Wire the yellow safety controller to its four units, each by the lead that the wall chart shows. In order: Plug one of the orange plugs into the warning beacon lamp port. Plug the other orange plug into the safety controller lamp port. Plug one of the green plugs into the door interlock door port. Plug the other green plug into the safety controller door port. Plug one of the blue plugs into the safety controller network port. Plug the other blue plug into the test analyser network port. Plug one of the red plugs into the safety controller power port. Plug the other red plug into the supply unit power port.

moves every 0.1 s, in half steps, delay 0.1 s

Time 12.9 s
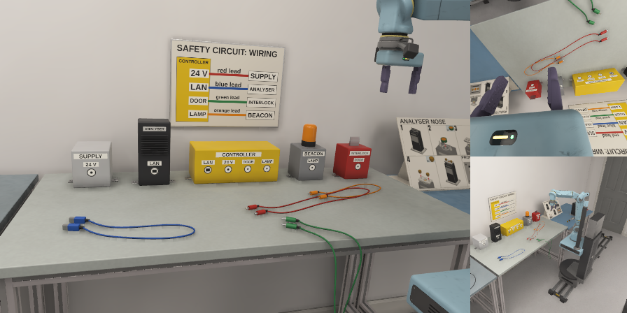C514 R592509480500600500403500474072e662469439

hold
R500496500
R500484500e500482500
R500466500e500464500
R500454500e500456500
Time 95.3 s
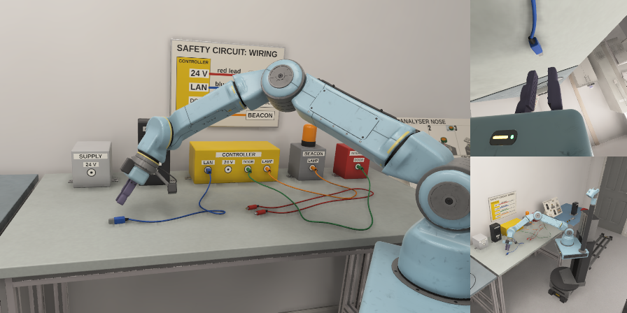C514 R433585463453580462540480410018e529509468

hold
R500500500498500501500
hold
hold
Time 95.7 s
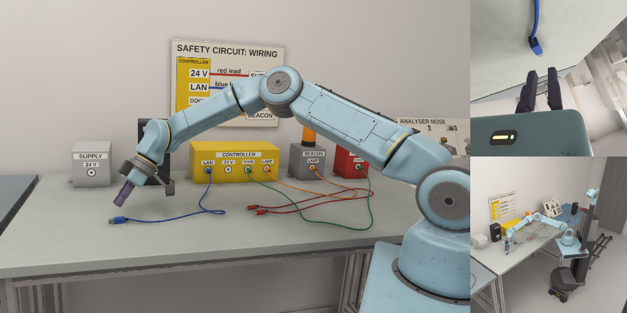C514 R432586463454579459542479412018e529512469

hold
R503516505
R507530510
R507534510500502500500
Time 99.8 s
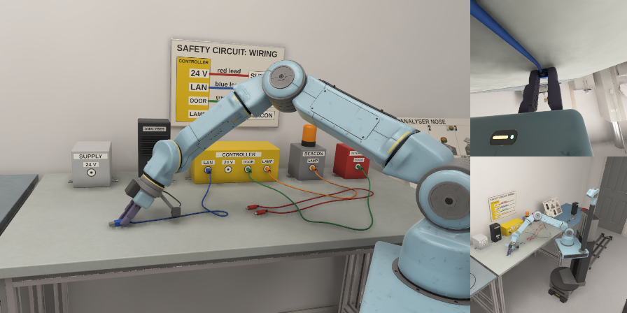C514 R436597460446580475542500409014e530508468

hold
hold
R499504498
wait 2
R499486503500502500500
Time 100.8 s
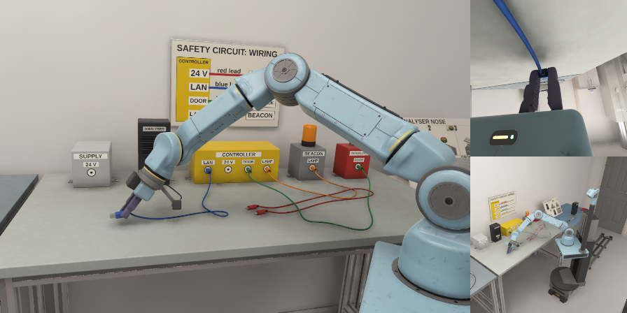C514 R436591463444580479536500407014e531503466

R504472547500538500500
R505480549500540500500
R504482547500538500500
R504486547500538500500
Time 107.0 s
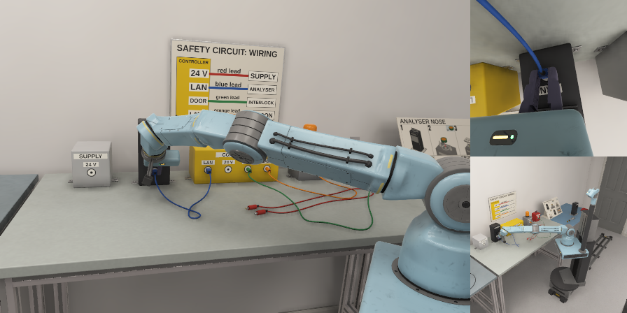C514 R439586531483578561404500473014e510535448

R498500496500500500512
hold
R499500498
hold
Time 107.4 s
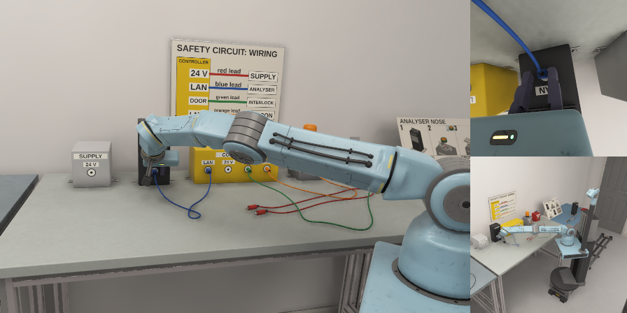C514 R438586530483578561404500473026e510535448

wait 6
R501500502
hold
R501500502
hold
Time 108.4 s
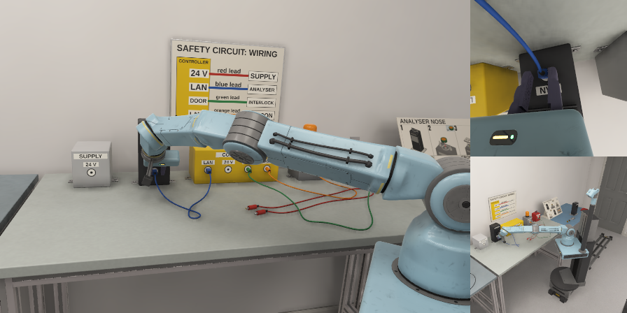C514 R439586531483578561404500473026e510536448

hold
R500484491500496500500
R503468483500492500500
R512464476497482499500
R524474472495472498500
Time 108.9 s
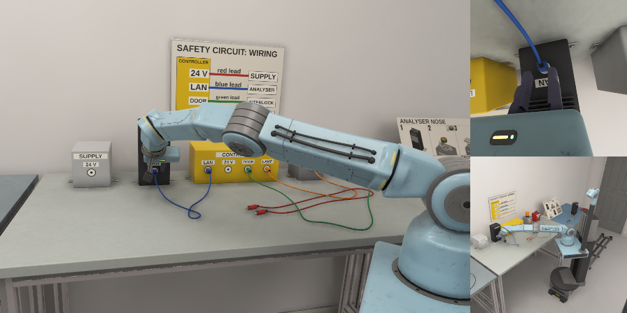C514 R439581528481578560405500469026e509531445

R531478468496466497500
R532482466496462497500
R536486466495460498500
R545488470496462497500
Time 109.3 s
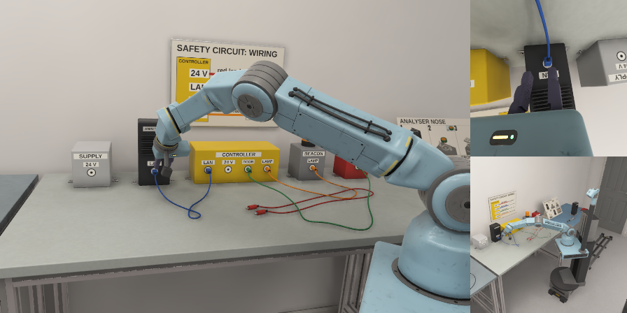C514 R446577522467580550416500445026e514510440

R550490470496462497500
R552494471495462496500
R559498474495460496500
R561500475496462497500
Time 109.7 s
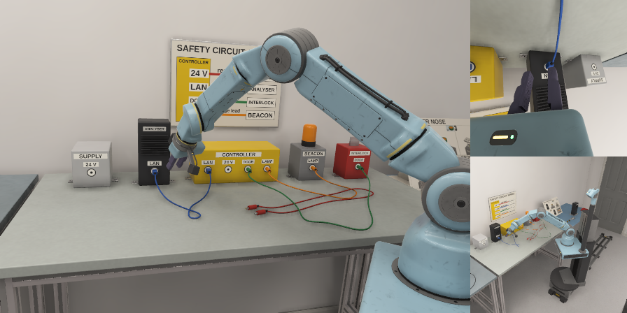C514 R457575515457582537436501424026e527491447

R564502476496462497500
R567504477497462495500
R568506479497462495500
R570506478497460495500
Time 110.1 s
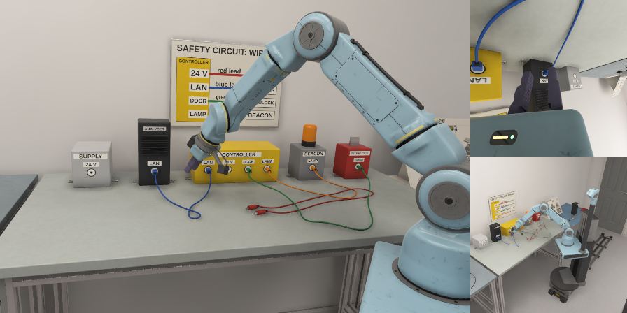C514 R471576510451584522460501408026e545481460

R570506480495462496500
R570506478495462496500e576490542
R572508479498462496500
R572508479500462496500
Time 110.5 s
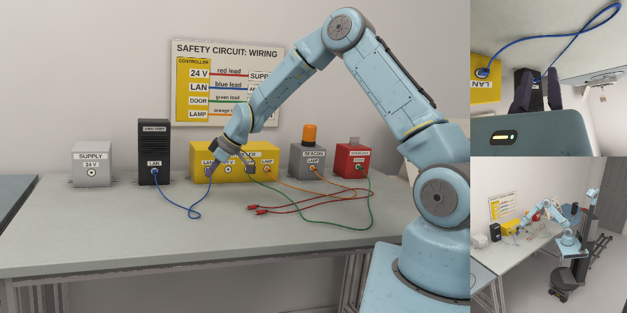C514 R486577505449586506488501401026e563478471

R571508481499462494500
R570508480497462495500
R572508479497464495500
R573508481500464496500
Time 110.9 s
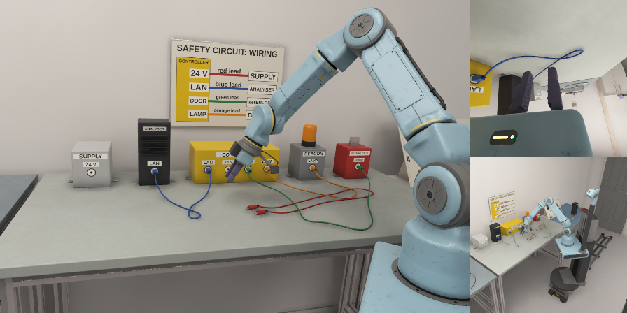C514 R501578500452588492517501401026e577477477

R569510481500462496500
R562516482500462496500
R547522487500466496500
R531526491501474497500
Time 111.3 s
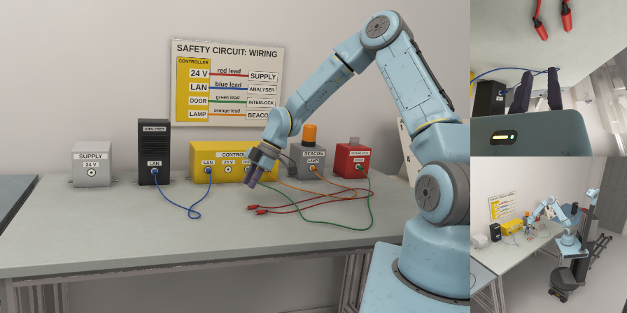C514 R516581496459589480544500410026e588477481

R516526496501482497500
R508520498501490497500
R502512499
R500504500500498500500
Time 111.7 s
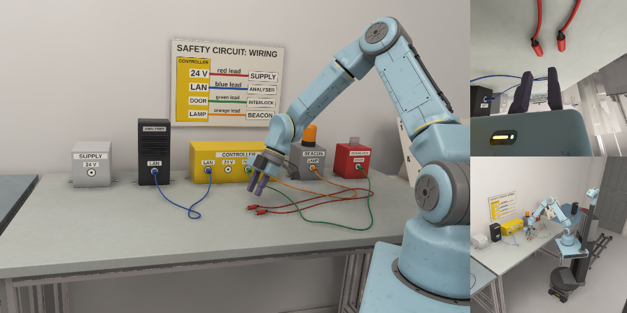C514 R519586495463590476554500416026e589480484

hold
hold
hold
R500516504
R502534508
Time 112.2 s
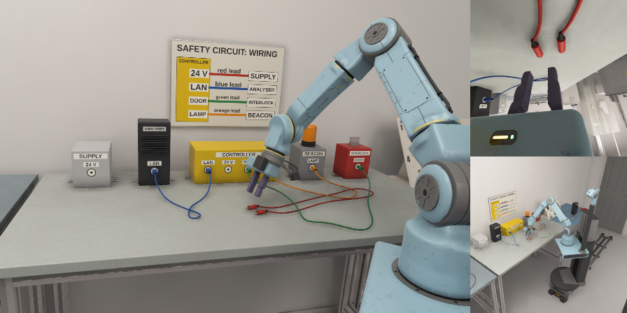C514 R519586495463590476555500416026e589481484

R502542508
R500536504
R500528504
R499522503500500500496
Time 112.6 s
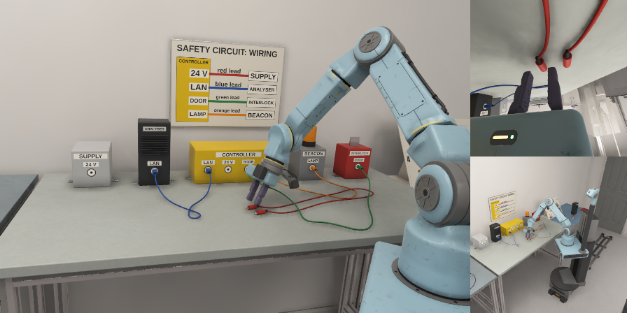C514 R519594496463590476555500416026e588486489

R497512504
hold
hold
R500498500500500500478
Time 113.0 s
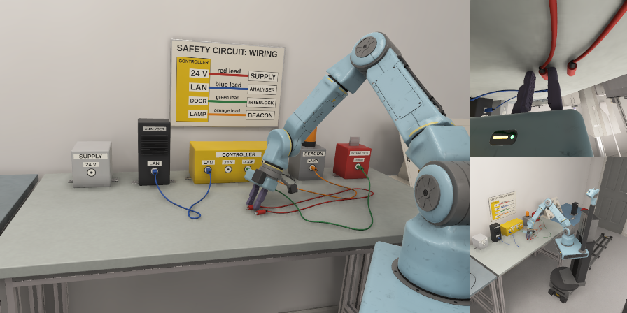C514 R519597497463590476555500416022e587488490

hold
hold
hold
hold
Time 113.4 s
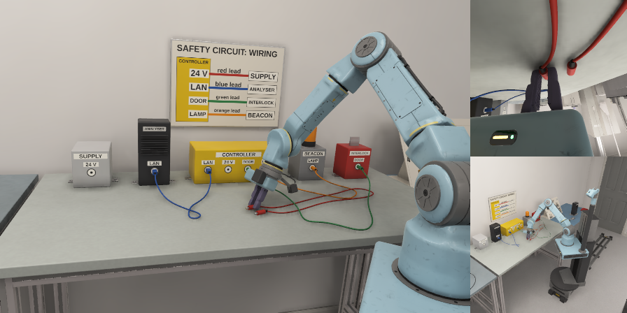C514 R519597497463590476555500416011e587488490

hold
R499482503500504500500
R496462506500508500500
R492454515500518500500
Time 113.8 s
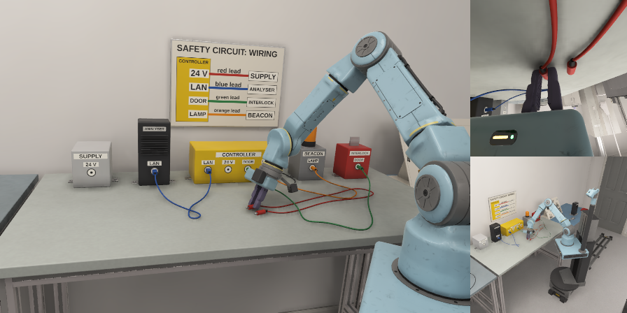C514 R519595497463590476554500416011e587487489

R489456522500528500500
R486464525500534500500
R485472528500538500500
R486480530500538500500
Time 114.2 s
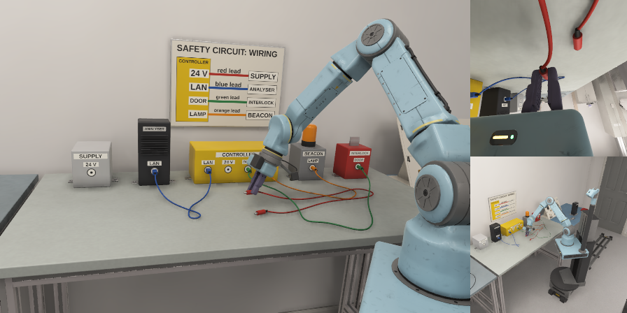C514 R517586501459590484537500407011e587480484

R488484529500538500500
R487484527500538500500
R487488527500538500500
R487488527502538499500
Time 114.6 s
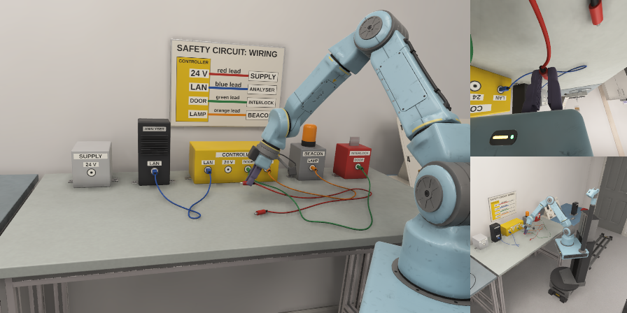C514 R514582508456590496509499400011e584477480

R487488527502538499500
R487488527500538500500
R488490529500538500500
R488490529500538500500
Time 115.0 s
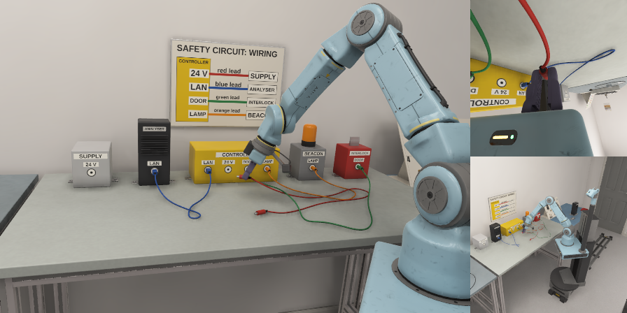C514 R511579514457590509480500402011e577474474

R489490526500538500500
R490488528502538499500
R490488528502538499500
R488490529500538500500
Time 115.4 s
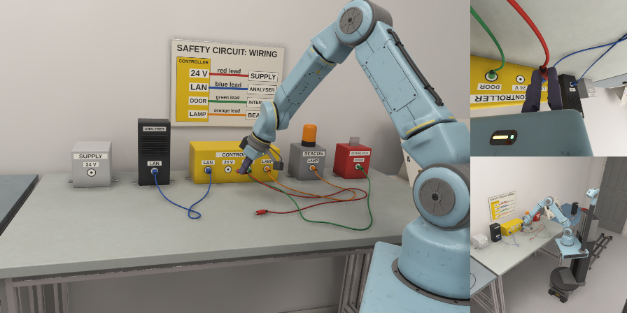C514 R508577520461590521453500412011e568472468

R490492528500538500500
R490492528500538500500
R489492531500538500500
R490494532499540498500
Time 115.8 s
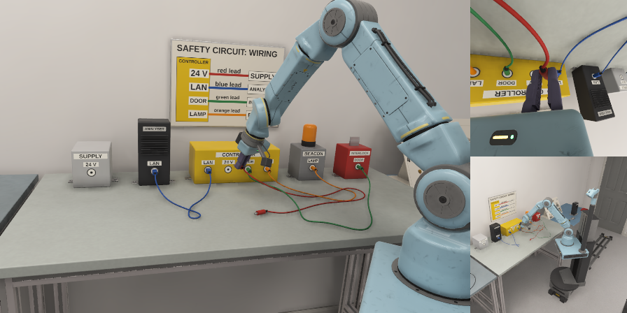C514 R506575526468590531430499429011e558473462

R490494532501540497500
R490496530502538499500
R491498531500536500500
R491500531500532500500
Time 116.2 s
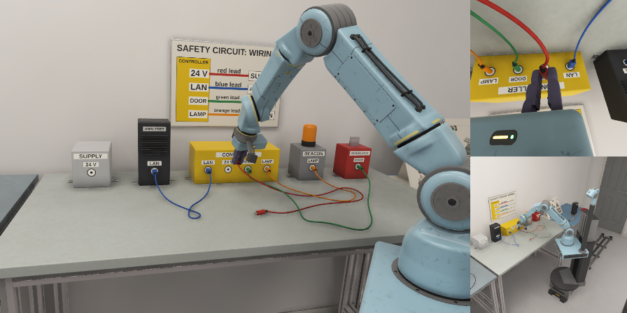C514 R504573533479590539412500453011e545478455

R492502529500526500500
R495504521500518500500
R498504514500510500500
R499502507502506499500
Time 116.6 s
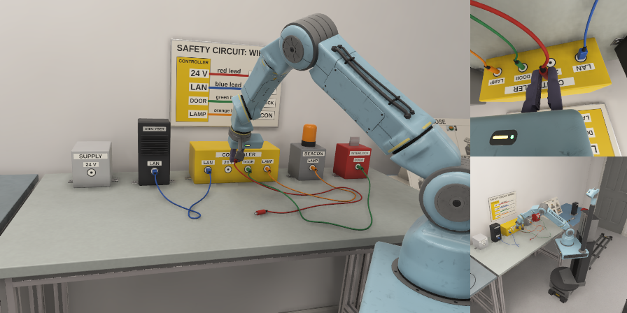C514 R502574539487590542404499471011e537484454

hold
R500500500500500500500
hold
hold
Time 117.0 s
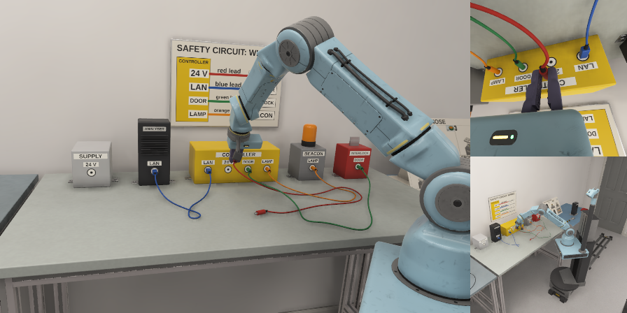C514 R502574540488590543404500474011e536485453

hold
R497518504e488514504
R495538507
R489552510
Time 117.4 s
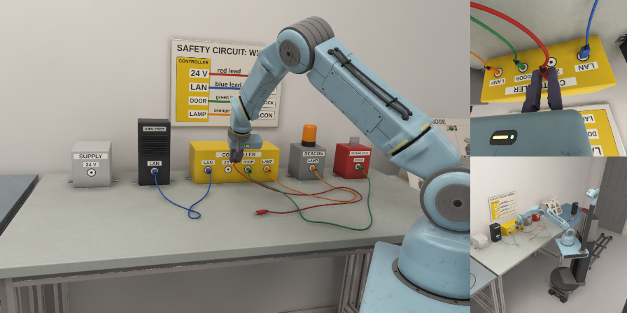C514 R502575540488590542404500474011e535486454

R490550512
R493532517
R492514520
R494504519
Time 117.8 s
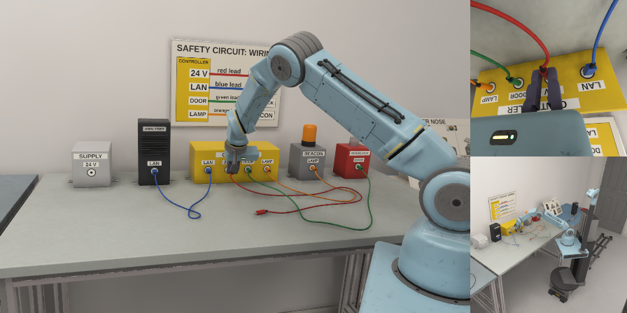C514 R500585543488590542404500474011e532493458

R497500515
R497500513
R497500511
hold
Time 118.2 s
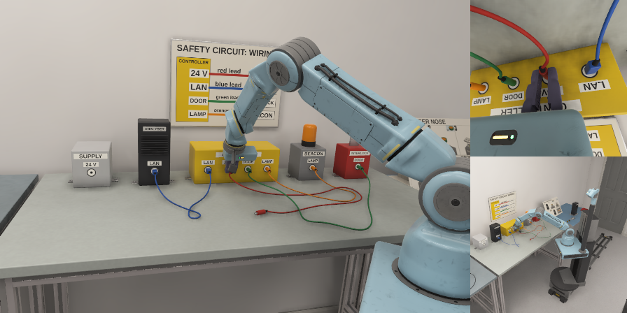C514 R499585546488590542404500473011e532496460

hold
R500500504
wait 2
R498500510
R498500514
R498500519
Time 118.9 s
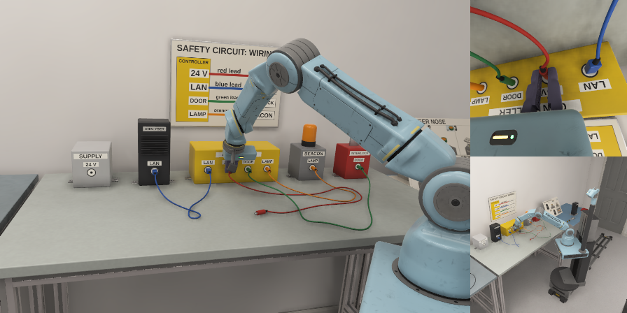C514 R499585547488590542404500473011e532497461

R498500519
R500500518
hold
hold
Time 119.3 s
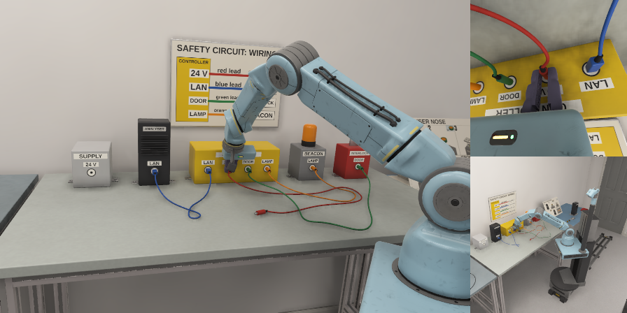C514 R498585548488590541404500473011e532498462

R500500509
R500500504
R501500502
R502500499
hold
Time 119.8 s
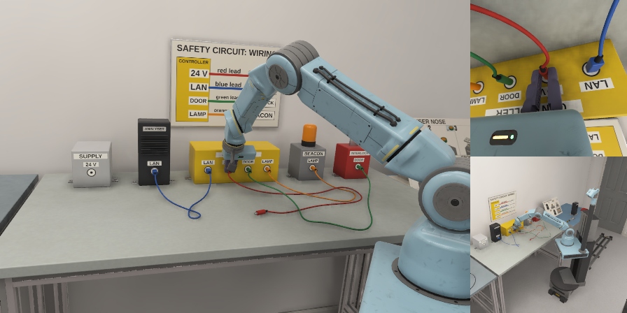C514 R498586548488590542404500473011e532497462

hold
hold
R501500497
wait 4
R501500497499500498515
R499500498
hold
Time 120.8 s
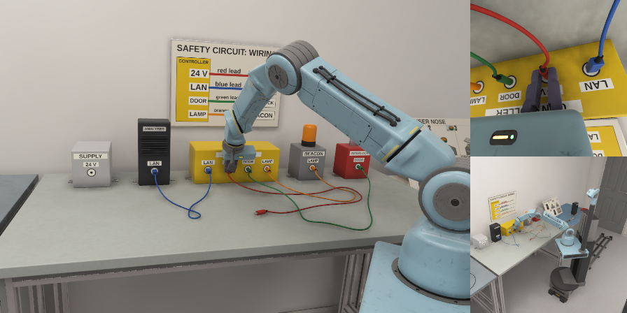C514 R498586548488590542404500473014e532497461

hold
hold
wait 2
R500484491497502499500
R500470482495506498500
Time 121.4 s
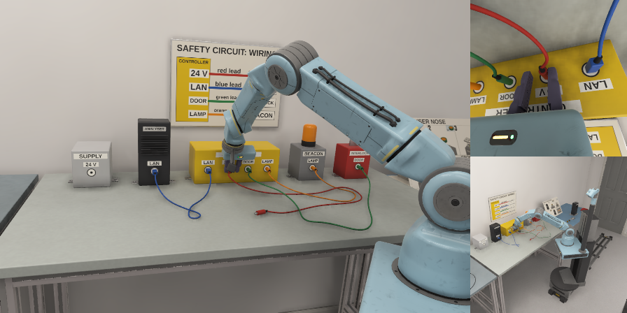C514 R498586548489590542404500473026e531497461

R506466472488512499500
R515476468482518496500
R519480463478522496500
R520482460476526497500
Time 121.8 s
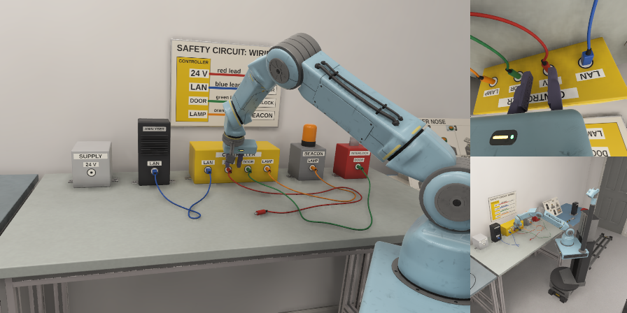C514 R500579542493593535402500482026e531494457

R525488460474526498500
R524492459472526498500
R524496459473526500500
R525498460474524502500
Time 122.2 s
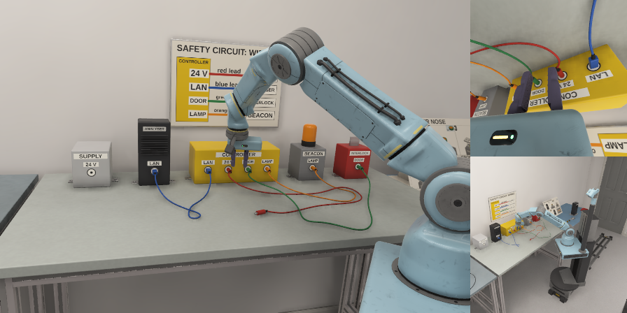C514 R504576533500598518400500501026e532491456

R525502460472526503500
R525502460472526503500
R525504460473526505500
R523504461474524507500
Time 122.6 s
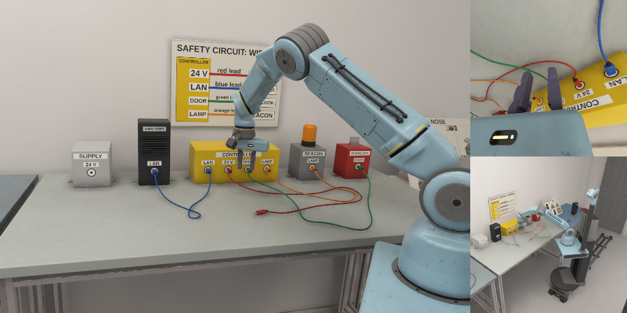C514 R510576525500600498402500521026e535488457

R523506461475526508500
R523506461475526508500
R523506461476524510500
R524506463477524512500
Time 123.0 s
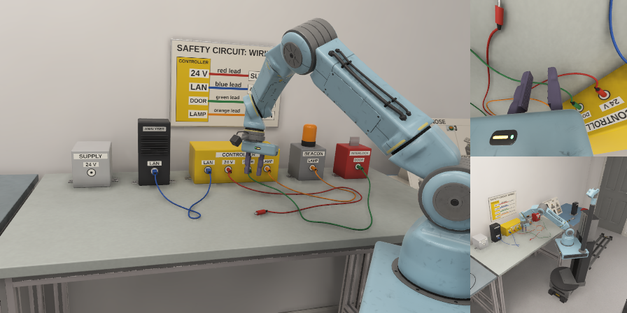C514 R515578516492598480408500540026e539485459

R523506461477526512500
R521506462478526514500
R522506464479526515500
R524504463479526515500
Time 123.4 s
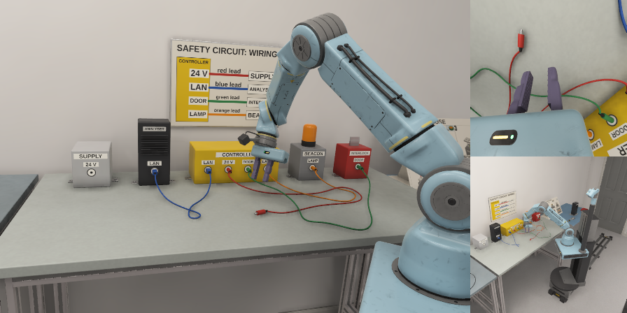C514 R520579508477592467418500557026e545482461

R522504464480524517500
R518508466482524518500e522494511
R518512470482526518500
R517514471482524518500
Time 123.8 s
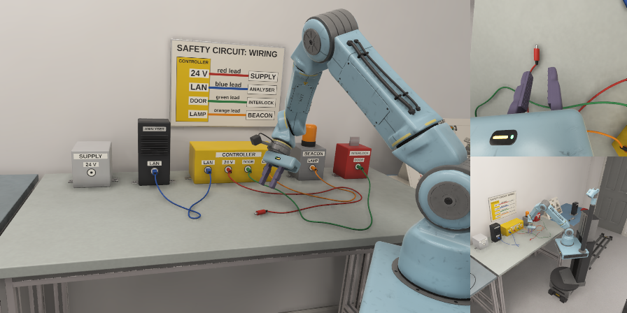C514 R524580500459582460430499571026e551479463

R514518479486520516500
R509522486489516514500
R503522492494512510500
R501518497496506505500
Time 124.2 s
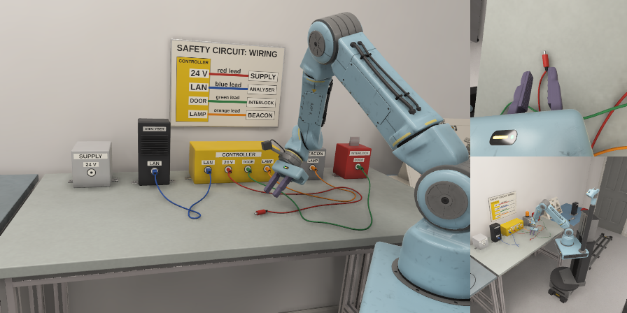C514 R527584495443572460442500582026e555481468

R500510500496502502500
hold
hold
hold
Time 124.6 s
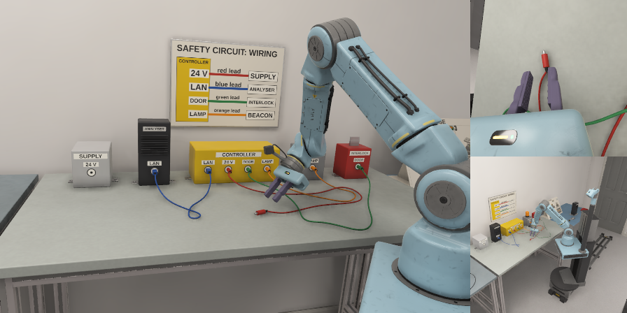C514 R527587495440569460445500583026e555483471

hold
R488514495
R479528490
R481536489502500499500
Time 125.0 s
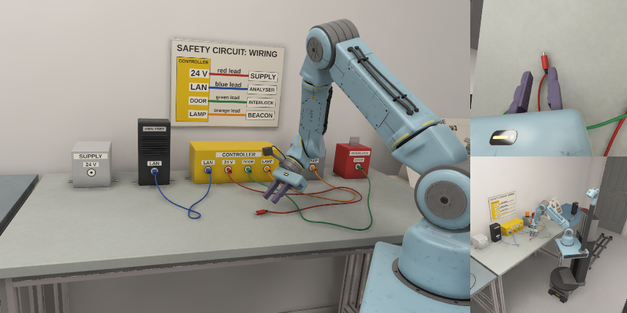C514 R526589494440569460445500583026e554483471

R490534494
R495528496
R499520498500500500496
R504510498
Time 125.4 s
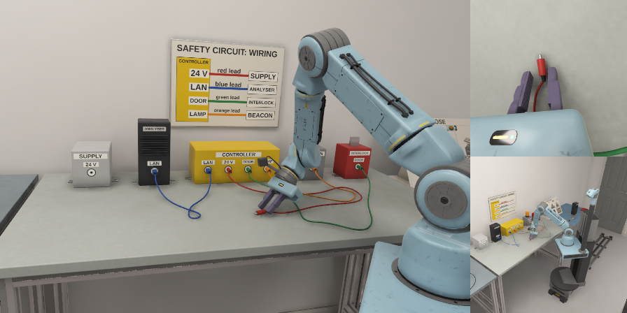C514 R524596493440570460445500583026e550488473

R504504498
hold
hold
R500500500500500500478
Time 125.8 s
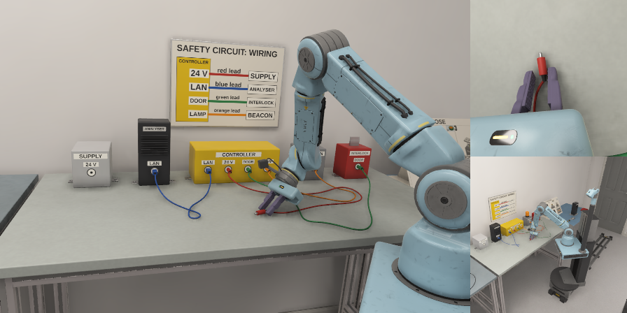C514 R524597492440570460445500583022e550489473

hold
hold
hold
hold
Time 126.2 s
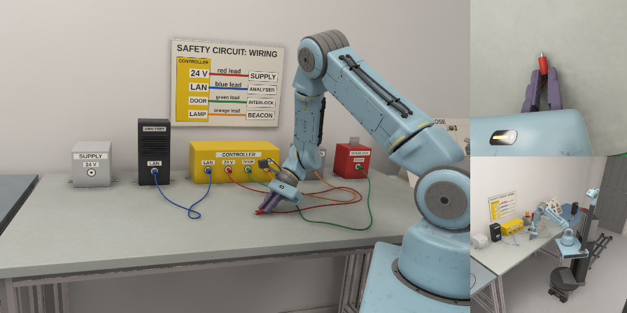C514 R524596492440570460445500583011e550489473

hold
R497480499500502500500
R493458499500508500500
R480438501500518500500
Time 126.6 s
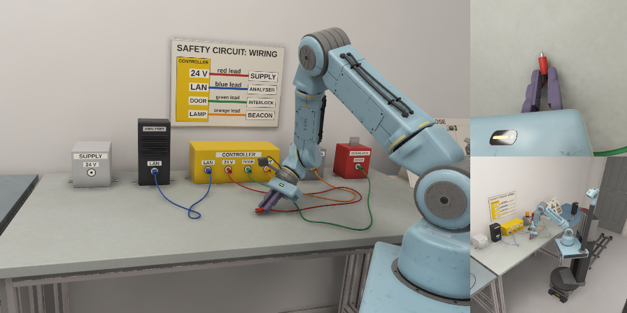C514 R524594492440570461446500584011e551488472

R467428506500528500500
R456428507497534499500
R452436507496536500500
R450452508493536499500
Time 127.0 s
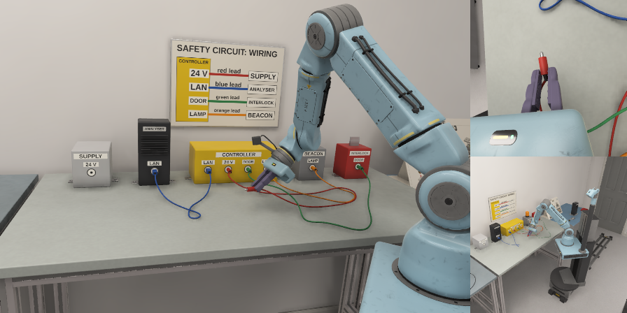C514 R516579494433570474466501594011e552477461

R448464509492538497500
R446472508489538497500
R445480506487536497500
R443484507487536500500
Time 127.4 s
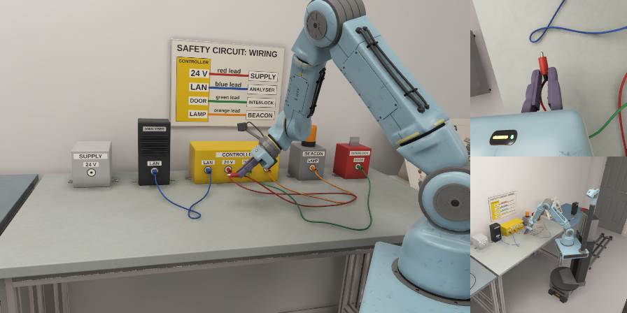C514 R504571495429570489493509599011e548472450

R443486507485534501500
R438488507483534502500
R434488507480534501500
R430488504479530502500
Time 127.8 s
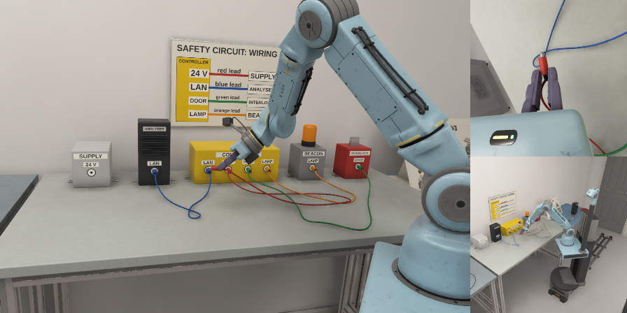C514 R491568497427569499519521596011e543473444

R427488506475526504500
R422488506472524507500e466526490
R423488503471522510500
R421488504471522513500
